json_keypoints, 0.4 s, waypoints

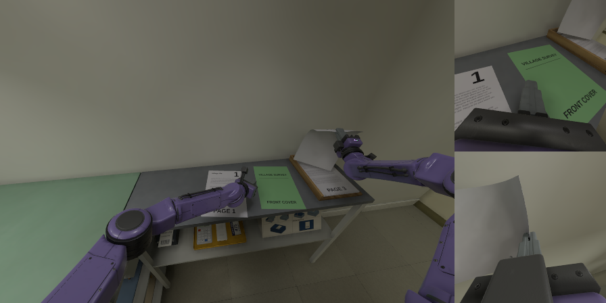R 672 -616 1168, 94 -27 21, -20 5 98, 2. L 631 -220 931, 62 -63 -47, -72 -70 0, 0. Base. Camera 137 -14 1509, 80 -12 -59, -15 -99 0
{"right": {"points": [559.0, -583.2, 1143.5, 674.1, -616.1, 1157.8, 669.7, -615.0, 1178.9]}, "left": {"points": [556.9, -144.3, 986.5, 624.1, -227.1, 930.5, 638.4, -213.1, 930.6]}, "base": [0.0, 0.0, 0.000]}

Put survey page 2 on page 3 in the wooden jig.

{"right": {"points": [438.9, -640.2, 1052.4, 558.7, -650.6, 1046.4, 558.0, -650.6, 1066.4]}, "left": {"points": [557.1, -143.7, 986.5, 624.2, -226.6, 930.6, 638.6, -212.6, 930.6]}, "base": [0.0, -0.1, 0.000]}
